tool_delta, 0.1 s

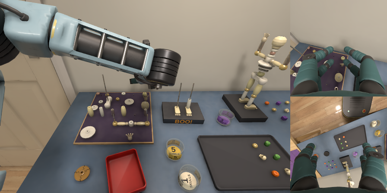R 375 104 127, 0 100 0, -94 0 34, 112, tips 19 -66 131, 19 66 131, -19 66 131, -19 -66 131. L -11 250 462, -23 52 83, 96 0 27, 24, tips 19 20 131, 19 -20 131, -19 -20 131, -19 20 131. Base. Head 20 37. Camera 402, 0 61 80, 100 0 0

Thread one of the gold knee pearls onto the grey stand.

R500500500i500500500m500500500r500500500 L487469527539500478499i500500500m500500500r500500500 B500500500
